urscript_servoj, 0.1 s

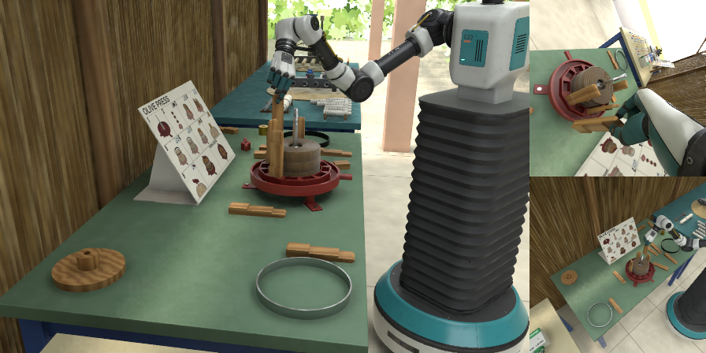R joints 53 20 88 44 -101 -57, 625 -302 244, 31 -16 -94, 48 88 0, 0, tips 15 35 124, 17 55 125, 6 46 63, -10 42 56, -22 41 51. Torso joints 303. Base. Camera 1559 829 560, -57 -73 -36, -79 62 0
servoj([0.9172, 0.3518, 1.5419, 0.7649, -1.7595, -0.9876])
rq_move(255)
set_thumb([0.015, 0.035, 0.124])
set_index([0.017, 0.055, 0.125])
set_middle([0.006, 0.046, 0.063])
set_ring([-0.010, 0.042, 0.056])
set_little([-0.022, 0.041, 0.051])
set_torso([0.303])
set_base([0.000, 0.000, 0.0000])

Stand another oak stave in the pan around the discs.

servoj([0.9416, 0.3156, 1.4848, 0.8035, -1.7764, -1.0852])
set_thumb([0.017, 0.046, 0.120])
set_index([0.018, 0.045, 0.121])
set_middle([0.006, 0.045, 0.063])
set_ring([-0.011, 0.042, 0.057])
set_little([-0.021, 0.041, 0.052])
